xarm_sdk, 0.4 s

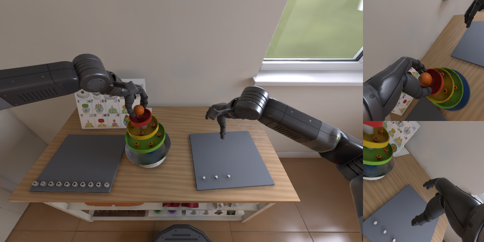R 475 -139 1012, 0 0 -100, 94 34 0, 96, tips 15 -11 123, 23 105 124, 6 105 126, -10 40 66, -21 39 60. L 499 167 1082, -1 0 -100, -91 41 1, 47, tips 15 -16 124, 24 -78 126, 7 -78 126, -10 -40 66, -22 -39 59. Base. Head 0 46. Camera 74 0 1460, 69 0 -72, 0 -100 0
right.set_servo_cartesian([474.6, -139.4, 1011.8, -179.9, -0.1, 109.8])
right.set_gripper_position(850)
right.move_thumb(14.9, -10.9, 123.0)
right.move_index(23.4, 104.7, 124.3)
right.move_middle(6.0, 105.2, 125.6)
right.move_ring(-10.0, 40.3, 65.9)
right.move_little(-21.1, 38.7, 59.8)
left.set_servo_cartesian([499.2, 167.5, 1081.7, 179.4, -0.2, -114.0])
left.set_gripper_position(414)
left.move_thumb(15.1, -16.1, 124.4)
left.move_index(24.2, -77.7, 125.5)
left.move_middle(6.8, -78.0, 125.7)
left.move_ring(-10.1, -39.8, 65.6)
left.move_little(-21.6, -39.2, 59.4)
base.move(0.0, 0.0, 0.0)
head.move(-0.1, 46.0)

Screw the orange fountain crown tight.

right.set_servo_cartesian([474.7, -139.3, 1011.2, -179.8, -0.1, 109.8])
right.move_index(23.2, 105.4, 124.4)
right.move_middle(5.9, 105.3, 125.6)
right.move_ring(-10.1, 40.3, 64.9)
right.move_little(-20.8, 38.6, 59.9)
left.set_servo_cartesian([501.2, 167.0, 1081.2, 179.7, -0.1, -69.0])
left.set_gripper_position(404)
left.move_thumb(15.0, -17.5, 124.3)
left.move_index(23.7, -75.7, 125.5)
left.move_middle(6.8, -76.0, 125.7)
left.move_ring(-10.1, -39.6, 65.4)
left.move_little(-21.1, -39.0, 59.4)
base.move(0.0, -0.1, 0.0)
